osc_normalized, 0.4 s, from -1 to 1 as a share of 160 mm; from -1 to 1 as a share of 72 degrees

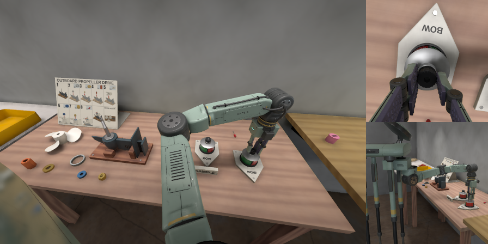R 739 -26 96, 0 0 -100, -53 85 0, 27. Base. Camera 230 44 561, 68 40 -61, 51 -86 0

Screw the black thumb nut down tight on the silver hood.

[0.000, -0.012, -0.001, -0.001, 0.000, -0.714, 0.63, 0.000, 0.000, 0.000]
